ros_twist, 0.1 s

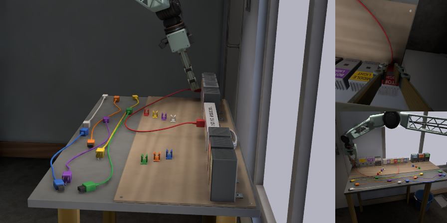R 751 910 881, 36 0 -93, -1 100 0, 21. Base. Camera 728 -1162 1330, -4 96 -27, 100 5 3

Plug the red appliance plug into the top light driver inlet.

twist: {linear: {x: 0.023, y: 0.001, z: -0.001}, angular: {x: 0.00, y: -0.03, z: -0.01}}
gripper: {position: 0.000}
cmd_vel: {linear: {x: 0.000, y: 0.000}, angular: {z: 0.00}}
